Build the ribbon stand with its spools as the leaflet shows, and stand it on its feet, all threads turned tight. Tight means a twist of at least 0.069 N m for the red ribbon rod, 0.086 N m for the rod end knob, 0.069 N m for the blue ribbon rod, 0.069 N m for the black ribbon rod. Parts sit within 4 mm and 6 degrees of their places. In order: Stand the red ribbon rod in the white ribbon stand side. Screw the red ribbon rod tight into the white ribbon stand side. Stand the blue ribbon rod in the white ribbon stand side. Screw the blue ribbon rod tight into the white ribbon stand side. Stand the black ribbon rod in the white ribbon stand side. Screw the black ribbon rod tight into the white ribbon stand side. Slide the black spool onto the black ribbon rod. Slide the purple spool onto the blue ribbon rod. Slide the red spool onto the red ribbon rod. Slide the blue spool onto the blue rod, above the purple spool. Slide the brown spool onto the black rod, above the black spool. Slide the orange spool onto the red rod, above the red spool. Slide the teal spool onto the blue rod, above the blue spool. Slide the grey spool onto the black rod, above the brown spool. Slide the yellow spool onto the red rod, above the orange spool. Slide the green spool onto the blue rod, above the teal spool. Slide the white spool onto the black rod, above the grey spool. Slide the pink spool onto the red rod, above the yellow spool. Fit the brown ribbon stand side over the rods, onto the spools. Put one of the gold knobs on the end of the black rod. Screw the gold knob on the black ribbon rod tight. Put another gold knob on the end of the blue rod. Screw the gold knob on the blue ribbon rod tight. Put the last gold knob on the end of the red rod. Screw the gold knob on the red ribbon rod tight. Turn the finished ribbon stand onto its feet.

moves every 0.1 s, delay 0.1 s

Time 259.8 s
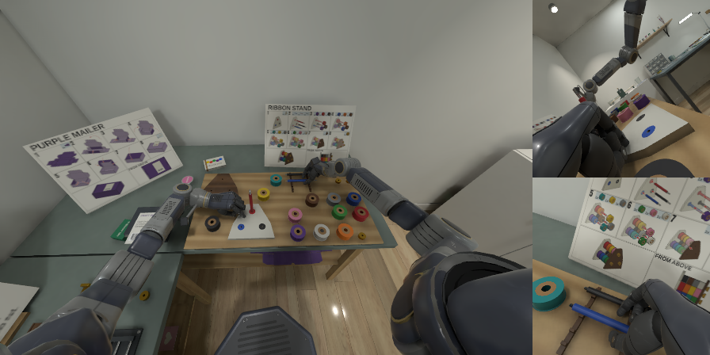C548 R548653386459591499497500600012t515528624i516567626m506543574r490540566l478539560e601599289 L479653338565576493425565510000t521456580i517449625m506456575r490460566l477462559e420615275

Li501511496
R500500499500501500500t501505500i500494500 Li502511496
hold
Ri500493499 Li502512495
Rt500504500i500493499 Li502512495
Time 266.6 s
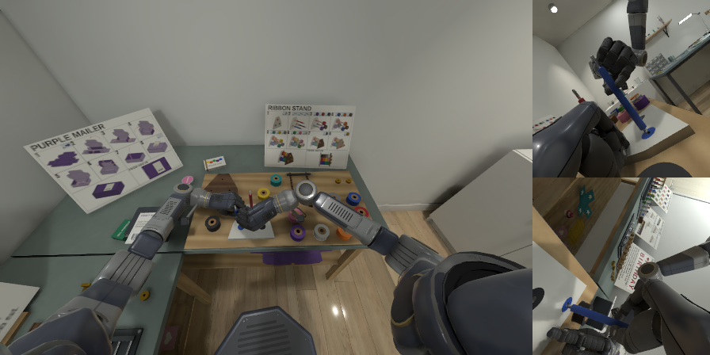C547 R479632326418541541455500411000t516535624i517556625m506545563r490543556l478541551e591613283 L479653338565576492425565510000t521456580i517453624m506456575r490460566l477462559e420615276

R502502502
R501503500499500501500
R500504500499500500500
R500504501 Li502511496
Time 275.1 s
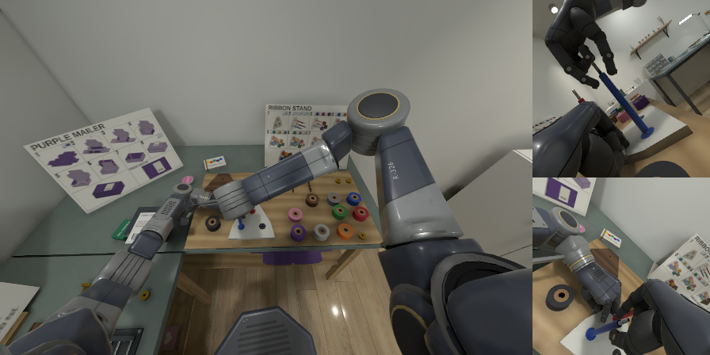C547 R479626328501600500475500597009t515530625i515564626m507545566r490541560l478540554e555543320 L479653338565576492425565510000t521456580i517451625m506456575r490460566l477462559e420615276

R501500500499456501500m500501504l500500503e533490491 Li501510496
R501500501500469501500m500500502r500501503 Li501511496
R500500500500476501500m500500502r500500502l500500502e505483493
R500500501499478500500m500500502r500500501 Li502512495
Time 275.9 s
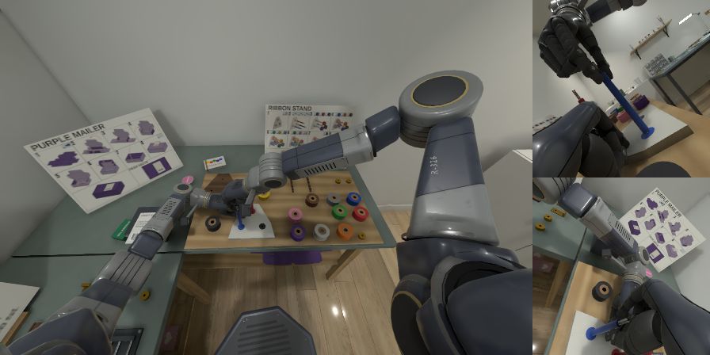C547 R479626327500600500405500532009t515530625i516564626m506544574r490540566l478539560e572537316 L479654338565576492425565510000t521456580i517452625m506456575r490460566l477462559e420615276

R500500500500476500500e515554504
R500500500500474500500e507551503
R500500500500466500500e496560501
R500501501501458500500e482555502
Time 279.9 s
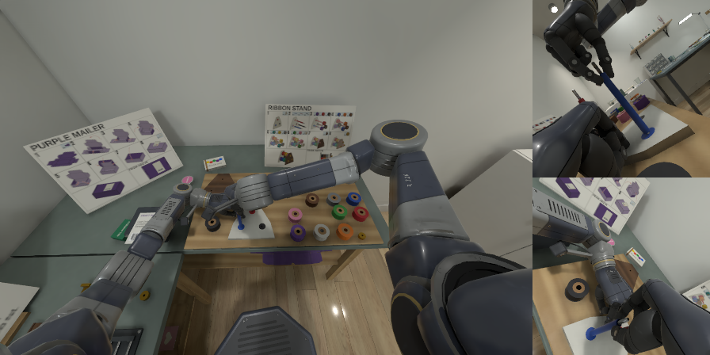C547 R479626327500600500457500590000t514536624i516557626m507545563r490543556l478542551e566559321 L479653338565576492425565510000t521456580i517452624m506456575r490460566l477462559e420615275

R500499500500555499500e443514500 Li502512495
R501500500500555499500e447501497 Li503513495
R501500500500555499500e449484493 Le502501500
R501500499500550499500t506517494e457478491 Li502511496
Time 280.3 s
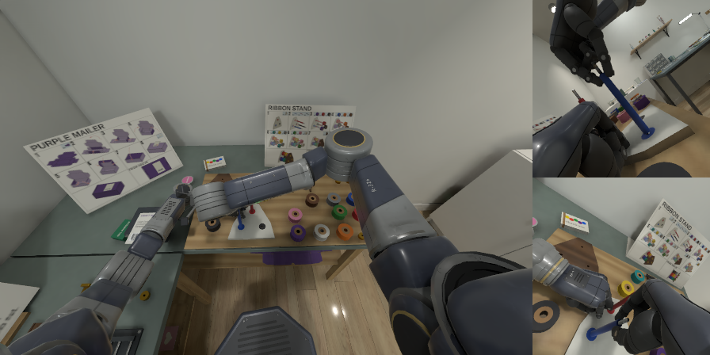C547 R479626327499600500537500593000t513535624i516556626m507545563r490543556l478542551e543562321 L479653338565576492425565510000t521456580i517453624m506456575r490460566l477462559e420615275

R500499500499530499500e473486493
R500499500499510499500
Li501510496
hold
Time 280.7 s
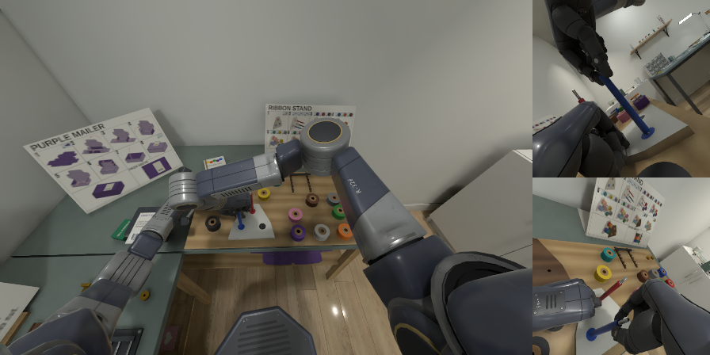C547 R479626327500600501575499566000t513536624i516557626m507545563r490543556l478542551e532556319 L480653338565576492425565510000t521456580i517453624m506456575r490460566l477462559e420615275

Rt504513496i502488495
Rt501504499i501496499e498494499
R499500500500494500500t500499500i500501500e501486499 Li501509496
R499500501500475500500t500498500i500502500e511481501 L501510499
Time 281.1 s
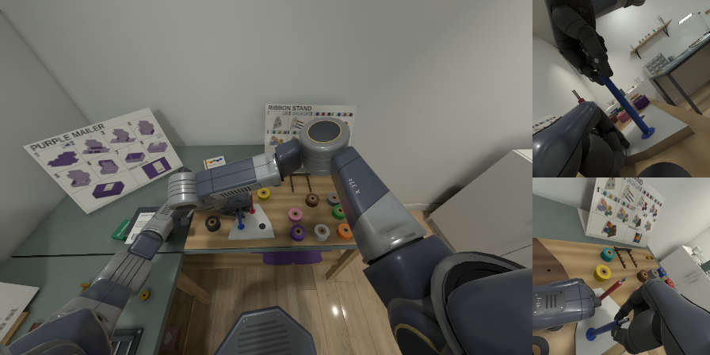C547 R479626327500600501575499566001t514535624i516557626m507545563r490543556l478542551e531555319 L480653338565576492425565510000t521456580i517453624m506456575r490460566l477462559e420615275

R501500501499456500500t500496500i499502500 Li501508497
R502500500499448500500t500495500i499504500m500500501 Li501510496
R502500499500446500500t501496500i499504500m500501503r500499502l500499501 Li501509496
R501500499500445500500t502499500m500498506r500498506l501498505e550487501 Li501508497
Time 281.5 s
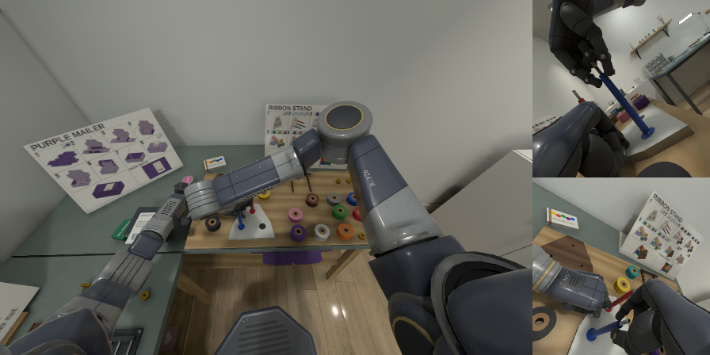C547 R479626328500600500538500592005t513532624i516559626m507545563r490543556l478542551e542548320 L480653338565576492425565510000t521456580i517453624m506456575r490460566l477462559e420615275

R501500500499446500500m500498508r500499505l500498504
R501500500499447500500r500499503l501498506e552490494
R500500500500450501500m500501504r500498503e542488491
R500500500500460501500m500500502r500498504l501500504
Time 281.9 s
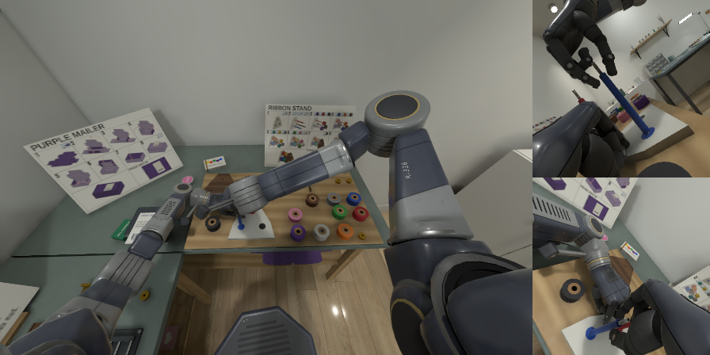C547 R478626327501600500449501586008t515530624i515563626m507543571r490541561l478540556e563543319 L479653338565576492425565510000t521456580i517453624m506456575r490460566l477462559e420615275

R500500501499470501500m499500502l500500502
R500500501499474501500r500500502e509490495
R501500501500475501500m500500501r500501501
R501499502500476500500m500500501r500501501
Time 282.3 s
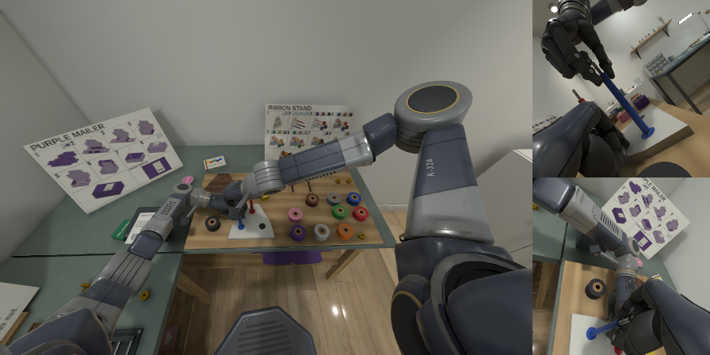C547 R478626327501600500415501553008t515530624i515563626m506544573r490539565l478539559e571538316 L479653338565576492425565510000t521456580i517453624m506456575r490460566l477462559e420615275

R500500501500477500500r500501501e514528503 Li500508497
R499500500500476500500e519548505
R501500500500475500500e516553503
R501500500500473500500e507556501
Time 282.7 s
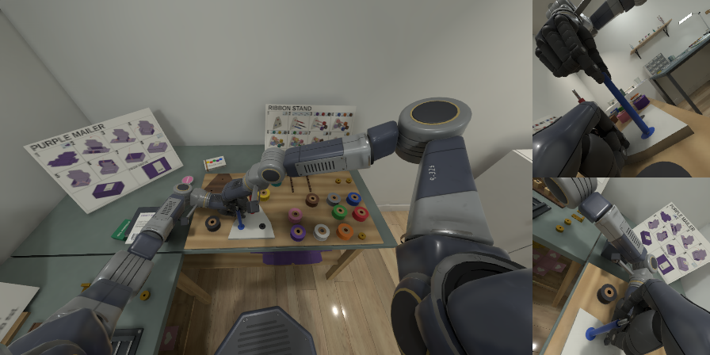C547 R478626327501600500401501515008t515530624i515563626m506544574r490540566l478539559e577549317 L479654338565576492425565510000t521456580i517452624m506456575r490460566l477462559e420615275

R500500500500465500500e494562501
R500500500500456500500e478551503
R501502500500450500500
R500502500500447500500 Li500507497
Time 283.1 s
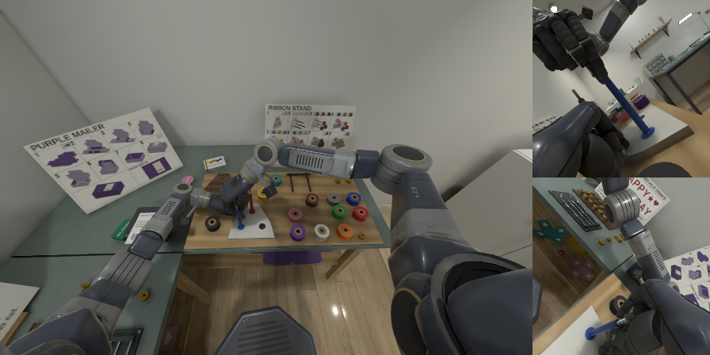C547 R478626327500600500407500464008t515530624i515563626m506544574r490540566l478539559e575572317 L479653338565576492425565510000t521456580i517453624m506456575r490460566l477462559e420615275

R499500500500446499500e444494510
R499500500500447499500e443483507
R500499500501463500500
R500499500501485499500
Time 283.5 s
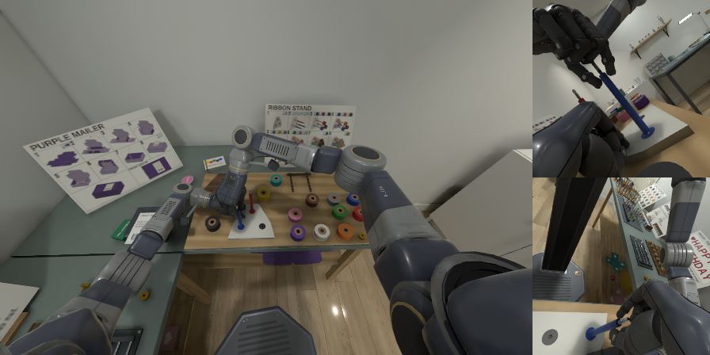C548 R478626327500600499461499408008t515530624i515563626m506544574r490540566l478539559e554572321 L479653338565576492425565510000t521456580i517453624m506456575r490460566l477462559e420615275

hold
hold
Rt500502500i501495499
R500501501501501500500t500504500i501493499
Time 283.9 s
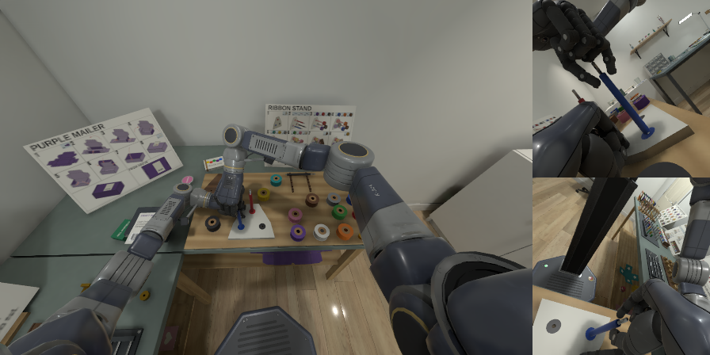C547 R478626327500600500474500403008t515530624i515563626m506544574r490540566l478539559e549571321 L479653338565576492425565510000t521456580i517453624m506456575r490460566l477462559e420615275

Rt500504500i501494500
R501500500500501500500t500504500i500498500
Rt500504500i500501500 Li500506497
R501500501500501500500t501503499i501495498
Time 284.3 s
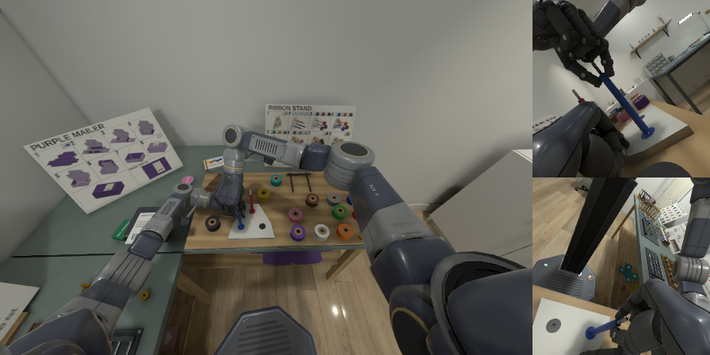C547 R478626327500600501473501404002t515534624i516559626m506544574r490540566l478539559e550571321 L479653338565576492425565510000t521456580i517453624m506456575r490460566l477462559e420615275

Rt501508497i502488496m500500498r500500498l501501498
R501501500500505500500t502514495i503481494m500500497r500500497 Li500505497
R501501500500522500500t502515495i503481493m500500497l501501497e525502499
R502500501500541500500m500500497r500500497 Li500504498
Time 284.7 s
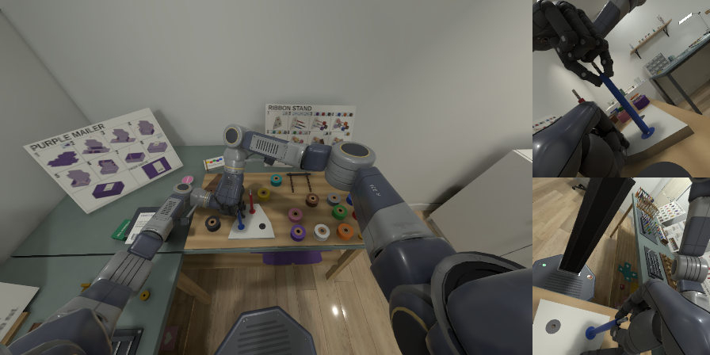C547 R478626327500600500469501405000t515535624i516557625m506544573r490540564l479540558e551571321 L480653338565576492425565510000t521456580i517453624m506456575r490460566l477462559e420615275

R502500501500551501500t502516494i503484493m500500497r500500497l500500498e552503494 Li499504498
R502500501500553501500m500500497l500500498 Li499503498
R502500500500550501500m500500497r500500497l500500498e541492491 Li499503498
R501500500500545501500e532475493 Li499502498
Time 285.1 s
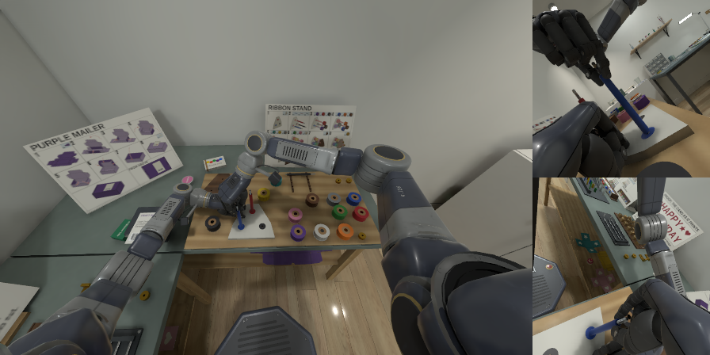C547 R478626327501600501415501447000t514536624i518557625m506544569r490540561l479540555e570572319 L479653338565576492425565510000t521456580i517453624m506456575r490460566l477462559e420615275

R501500500500540501500t505515495i501483493m500500497r500501497l500501498 Li499502499
R501500499500535500500 Li498501499
R501500499500531500500m500500497r500501498l500501498e501465499 Li498501499
R501500500500529501500e491461500 Li498500499
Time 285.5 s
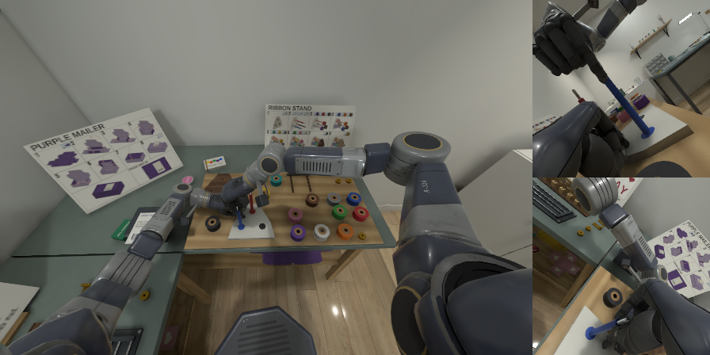C547 R479626327501600500400501505000t513536624i517556625m506544566r490541558l478541553e580560317 L479653338565576492425565510000t521456580i517452624m506456575r490460566l477462559e420615275

R501500499500528500500 Li498500499
R501500498500529500500t505516495i503484494m500501498r500501499l500501499 Li498500499
R500500499500530500500 Li498500499
R500500499500530500500e484505505 Li498500499
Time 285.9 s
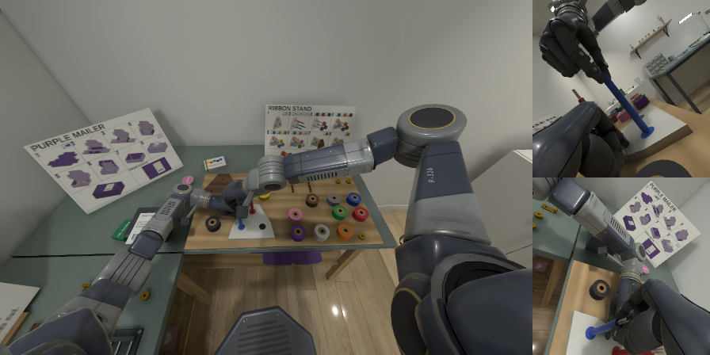C547 R479626327501600500412501547000t514536624i516557625m506544564r490541557l478542552e576548317 L479654338565576492425565510000t521456580i517451625m506456575r490460566l477462559e420615275

R500500499500538501500r499501499 Li498500499
R499500499500547500500e462512510 Li498499499
R499500499500552500500e449510509
R499500499501554500500 Li497499500
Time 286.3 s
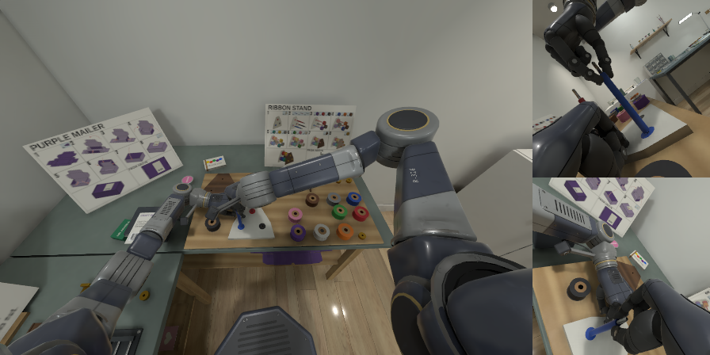C548 R479626327500600500452500588000t514535624i517556625m506545562r490542556l478542551e566552320 L479653338564576492425565510000t521456580i517451625m506456575r490460566l477462559e420615275

R499500499500555500500t506516494e446516502 Li497498500
R499500499500555499500
R499500499500555499500e451505494 Li497498500
R500501499500553499500e453487490 Li497498500
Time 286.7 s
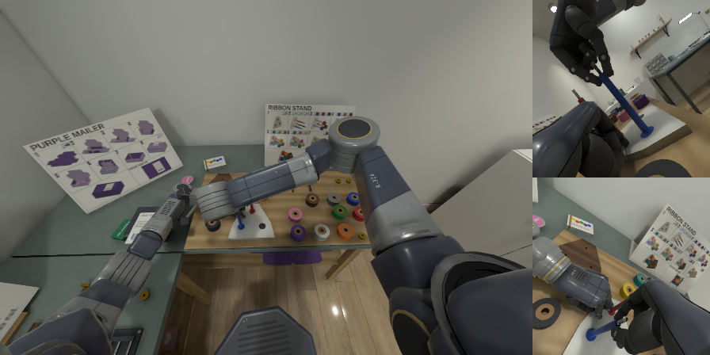C547 R479626328499600501532500595000t514535624i517556625m506545562r490543556l478542551e544558321 L479653338565576492425565510000t521456580i517450625m506456575r490460566l477462559e420615275

R499500499500536499500e470486492
R499499500499515500500t507516494 Li497498500
Li497498500
L504510499
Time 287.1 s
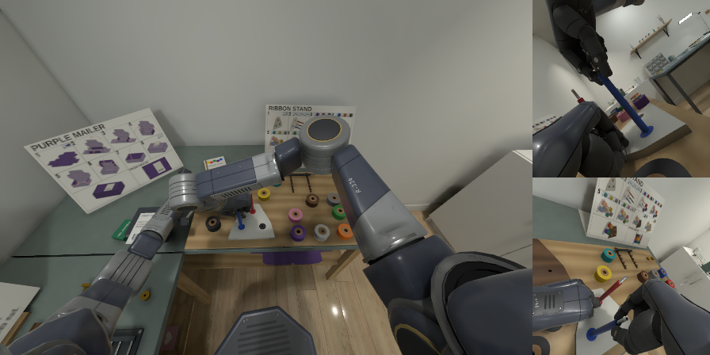C547 R479626327500600501575499566000t514536624i517557626m506545562r490543556l478542551e532555319 L479654338565576493425565510000t521456580i517449625m506456575r490460566l477462559e421615275

hold
R501500500500500500500
hold
Rt508516494
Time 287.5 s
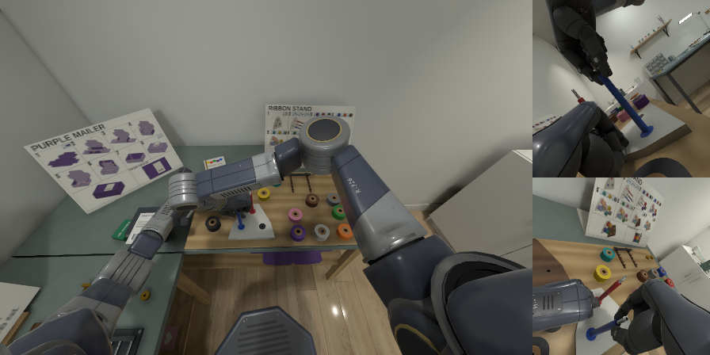C547 R479626327500600501576499565000t514535624i517557626m506545562r490543556l478542551e531555319 L479654338565576492425565510000t521456580i517449625m506456575r490460566l477462559e420615276

hold
Rt507515495
R499500501t503507498i500493498
R499500501499499500500t499500500i500501500e498495499 Li497499500
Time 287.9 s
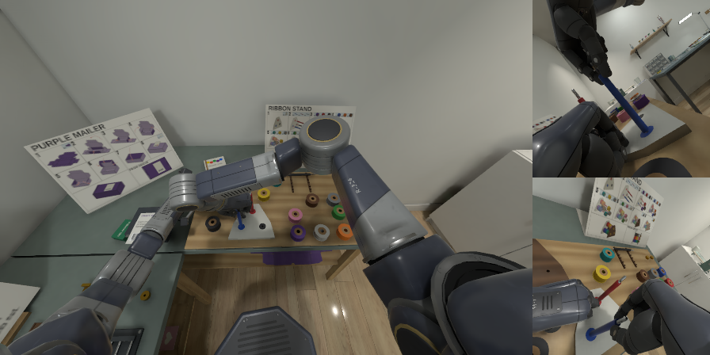C547 R479626327500600501576499565000t516535624i517556626m506545562r490543556l478542551e531555319 L479654338565576493425565510000t521456580i517449625m506456575r490460566l477462559e420615276

R499500501499485500500t499498500i500502500e503483499
R500501500499463500500t499497500i500502500e518477502 Li498500499
R502501499499450500500t500496500i500503500 Li498502499
R503500499499447500500t500498500i500504500m500500501r500500501l500500501
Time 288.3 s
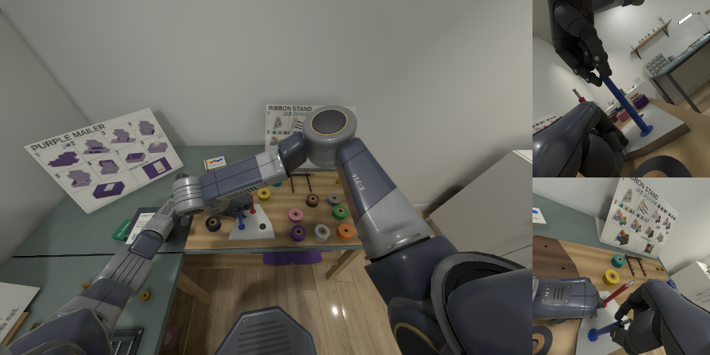C548 R478627328500600501563499577003t515534624i517559626m506545562r490543556l478542551e535549319 L479654338565576492425565510000t521456580i516447626m506456575r490460566l477462559e421614275

R502500500500446500500t500499500i499503499m500499505r500500503l501498503 Li499503498
R501500500500446500500t500499500m500499504r500499504l501497506e551489500 Li498502499
R501500500499446500500i499501500m500499507r500498507l500499503 Li498501499
R501500499499445500500i499501500r500499504l501498503e548488492
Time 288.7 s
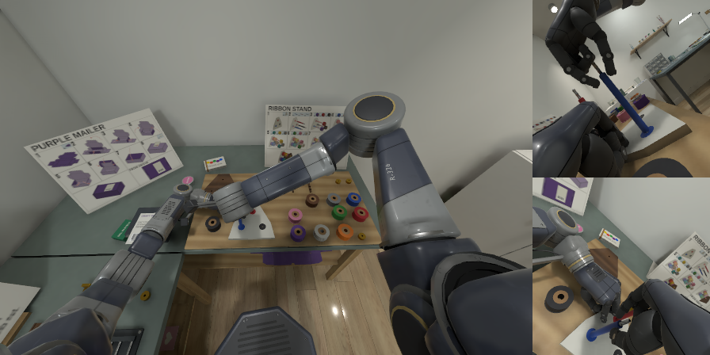C547 R478627327500600501477500597007t515531624i516562625m506544566r490542559l478540554e554544320 L479654338565576492425565510000t521456580i517450625m506456575r490460566l477462559e420615276

R502499500500453501500m500500504r500501503l501499503
R502499501500467501500m500500502r500500502 Li498500499
R500500501499475501500m500500502r500500502e508488494
R500500501499476500500m500500502l500500501
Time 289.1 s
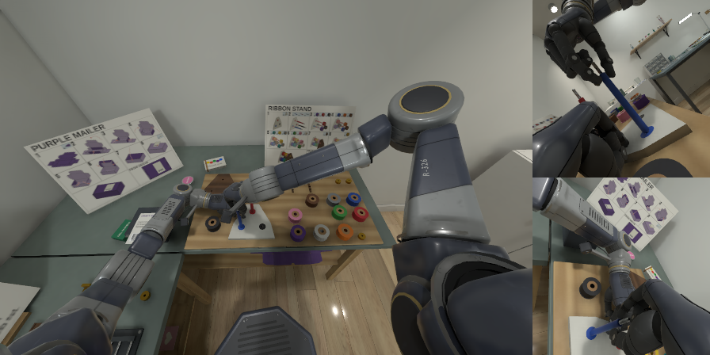C547 R479627327501600501424500565008t515531624i516564625m506544571r490541563l479539558e569539317 L479654338565576492425565510000t521456580i517450625m506456575r490460566l477462559e420615276

R500499501500477500500m500500502r500499501l500500501
R501499502500478501500m500500502r500499501e515518502
R501500501500477501500e523541505
R501501500500477500500e521551505
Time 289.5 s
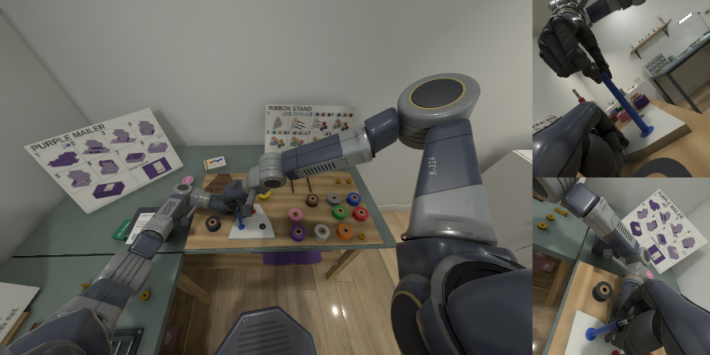C547 R479627327501600500405501530008t515531624i515564625m506543573r490540565l478539559e572538316 L479654338565576493425565510000t521456580i517449625m506456575r490460566l477462559e421615276

R501500500500477500500e514552503
R501500500500474500500e507552501
R501500500500465500500e494557501
R501500500500457500500
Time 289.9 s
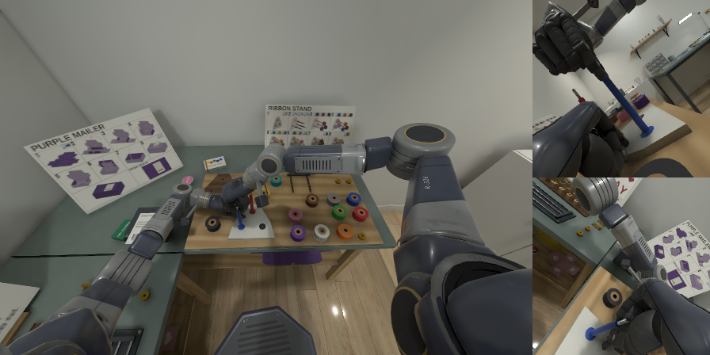C547 R478626327500600500400500494008t515531624i515564625m506543574r490540566l478539559e579561317 L479654338565576492425565510000t521456580i517450625m506456575r490460566l477462559e420615275

R501501500500452500500
R500501500500448500500
R500501500500446499500e445497509 Li498500500
R500500500501446499500e442485507
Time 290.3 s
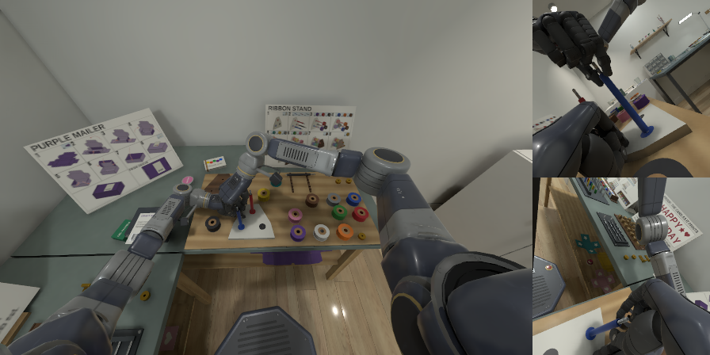C548 R479627327500600500421500438008t515531624i515564625m506543574r490540566l478539559e566574319 L479654338565576492425565510000t521456580i517450625m506456575r490460566l477462559e420615275

R500499500501463500500
Li499503498
Li499503498
Li500506498
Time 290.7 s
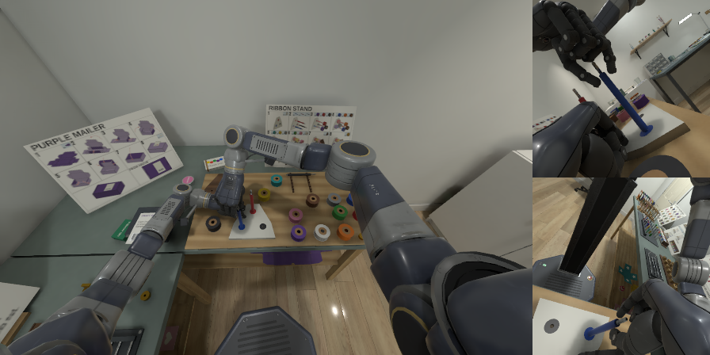C548 R479627327499600500473500404008t515531624i515564625m506543574r490540566l478539559e551570321 L479654338565576492425565510000t521456580i516447626m506456575r490460566l477462559e421615275

R501500501
Li500506498
Rt500504500i500496500 Li500506498
Li500507498
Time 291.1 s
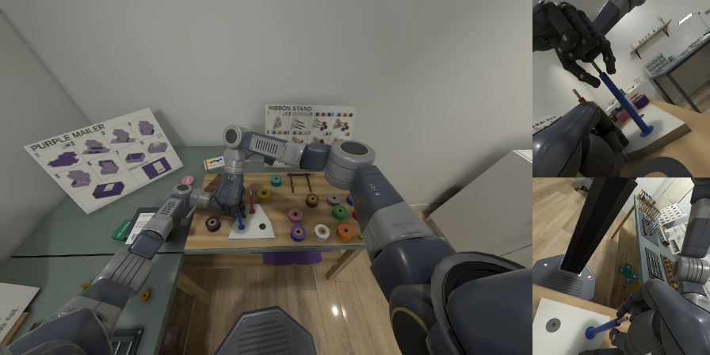C548 R478627327500600500473500404008t515531624i515564625m506543574r490540566l478539559e550570321 L479654338565576492425565510000t521456580i516448626m506456575r490460566l477462559e420615275

Ri500496500 L504510499i500508497
Rt500503500i500496500
R501500500500501500500t500503500i500496500 Li500506498
Rt500499500i500498500
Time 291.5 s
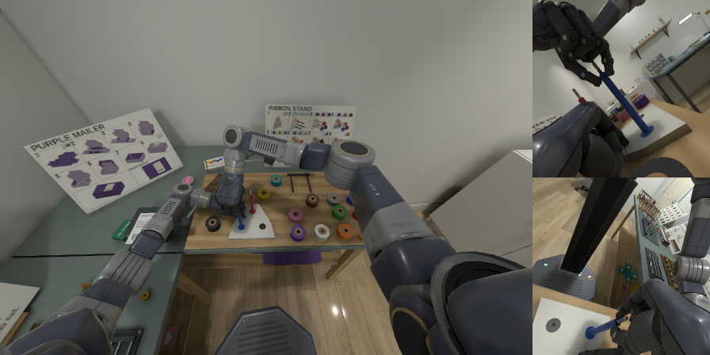C548 R478627327500600500473500404003t515534624i516560625m506543574r490540566l478539559e550570321 L479654338565576492425565510000t521456580i516448626m506456575r490460566l477462559e421615276

R501500500500501500500t501505499i501495498m500500499 Li500508497
R501500500500501500500t501511496i502489495m500500497r500500497l501501498 Li500507497
R502500500500509500500t502517494i503485494 Li500508497
R502500500500528500500m500500497r500500497l501501497e531501499 Li501509497
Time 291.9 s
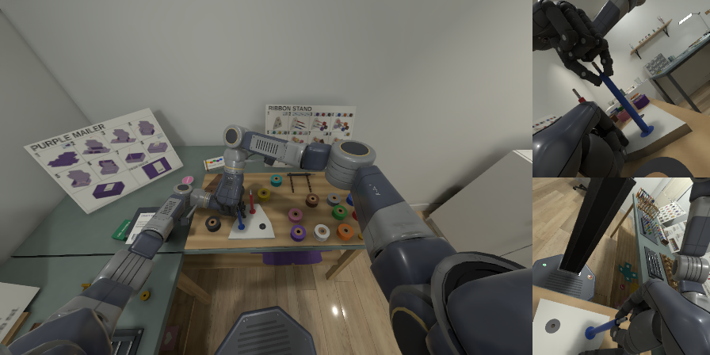C547 R478626327500600501471501404000t515535624i516557625m506543573r490540565l479539559e550570321 L479654338565576492425565510000t521456580i516448626m506456575r490460566l477462559e421615276

R502500500500545500500i502485495m500500497r500500497 Li501510497
R502500500500552501500m500500497l500500498e552501493 Li501511496
R502500500500552501500t504515495m500500497r500500497l500500498
R501500499500548501500m500500497l500500498e537485492 Li502512496
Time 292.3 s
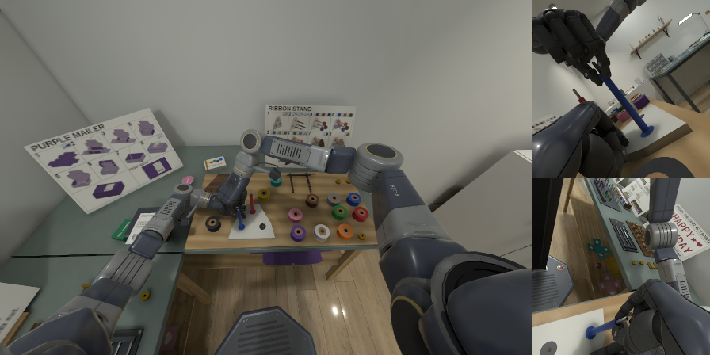C548 R478627327501600501423501436000t513536624i516557625m507544569r490540561l479540556e567571319 L479654338565576492425565510000t521456580i517449625m506456575r490460566l477462559e421615276

R500500499500544501500m500500497r500501497l500501498e527470494
R501500499500538501500
R501500499500532501500m500500497r500501498l500501498e503462498 Li502512495
R500500499500529500500 Li502512495
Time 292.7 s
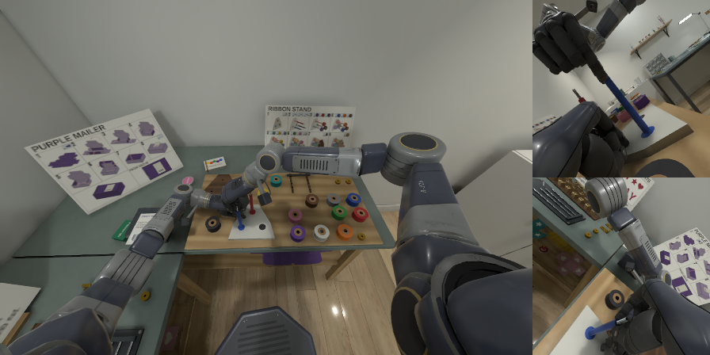C548 R478627328501600501400501490000t513536624i516556625m507544566r490541559l478540553e579561317 L479655338565576492425565510000t521456580i517450625m506456575r490460566l477462559e421614276

R500500498500528500500e491473500 Li502512495
R500500498500529500500t505516494m500501499r500501499l500501499e494492501 L501510498
R500500498500530500500 L502510498i502513495
R500500498500531500500
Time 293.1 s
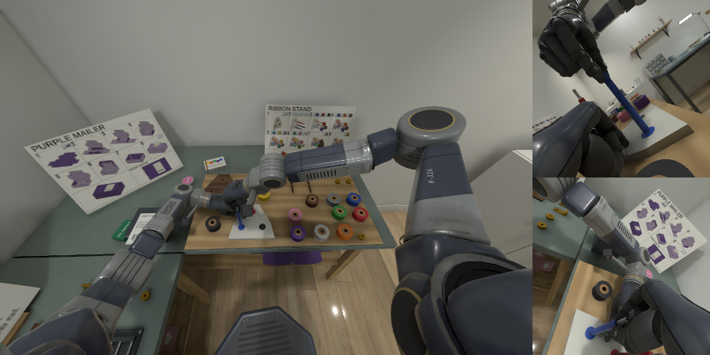C548 R479627328501600500408501539000t513536624i516557625m507544564r490541557l478541552e577550317 L479654338565576492425565510000t521456580i517450625m506456575r490460566l477462559e420615276

R499500498500535500500r500501499 Li502513495
R499500498500543500500e469512509
R498500499501550500500
R498500499501553500500e447510508
